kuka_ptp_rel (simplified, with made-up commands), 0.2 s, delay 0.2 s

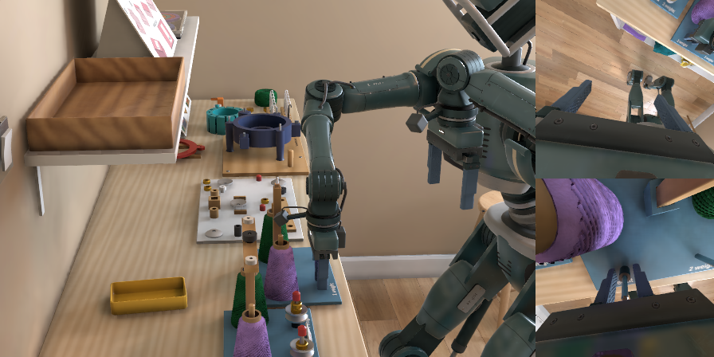R joints 89 1 -107 77 -87 73 -93, 454 54 26, 1 0 -100, -20 -98 0, 29. L joints 127 71 -93 125 -61 109 -122, 307 286 301, 0 0 -100, 0 -100 0, 110. Torso joints 338. Base. Camera 962 1451 830, -25 -90 -36, -96 27 0

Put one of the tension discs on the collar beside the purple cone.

R: PTP_REL {A1 3.86, A2 1.52, A3 2.68, A4 2.55, A5 2.62, A6 3.37, A7 0.67}
